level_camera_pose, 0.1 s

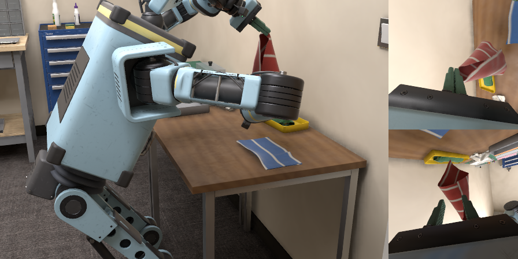R 216 394 1436, 29 17 94, -95 -1 30, 40. L 246 208 1586, 78 61 15, -63 75 19, 2. Base. Camera 1381, 0 34 94, 100 1 0
R554598609529517594405499530040 L562552646578561515437575519002 B500500500

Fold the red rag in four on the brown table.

R554599609 L561552647579560513439579510002
